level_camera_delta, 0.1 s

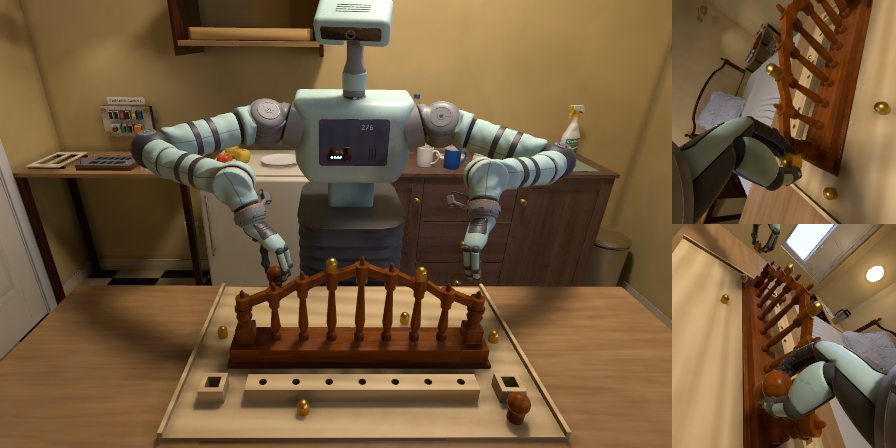R -121 450 718, 0 100 0, 74 0 -67, 32, tips 13 17 104, 20 61 105, 5 61 105. L 293 443 717, 18 98 -10, 46 0 89, 14, tips 12 -25 104, 20 -52 105, 5 -52 105. Base. Camera 611, 0 42 91, 100 -1 0

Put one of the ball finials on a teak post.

R488466484500517500485t500510498i500496499m500494498 L472467476500483500486t501490497i499506498m500504499 B500500500
